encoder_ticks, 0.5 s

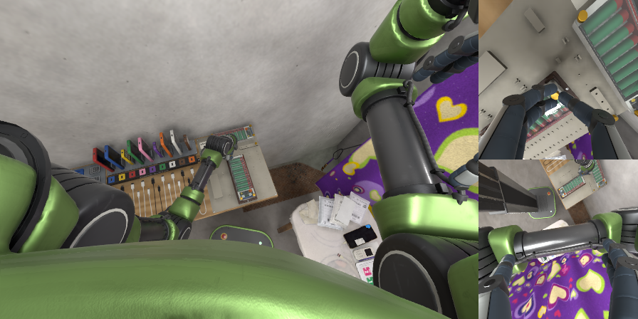R joints -3 76 130 -2 114 1, 269 -205 1623, 0 0 -100, 100 0 0, 126, tips 0 -75 146, 12 74 147, -12 74 147. L joints -11 -3 90 7 -45 169, 504 127 919, 3 -1 -100, 95 -32 3, 0, tips 0 8 145, 12 -10 146, -12 -8 146. Torso joints 832. Base. Head 10 66. Camera 91 11 1814, 40 7 -91, 17 -99 0
2012,2916,3522,2022,3348,2065,126,0,-75,146,12,74,147,-12,74,147,1920,2012,3072,2128,1532,3976,0,0,8,145,12,-10,146,-12,-8,146,832,0,0,2048,2159,2797

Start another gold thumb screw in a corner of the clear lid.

2011,2916,3523,2022,3347,2066,126,0,-75,146,12,74,147,-12,74,147,1925,2000,3081,2129,1533,3972,0,0,1,142,12,-4,144,-12,-2,144,832,0,0,2048,2157,2796
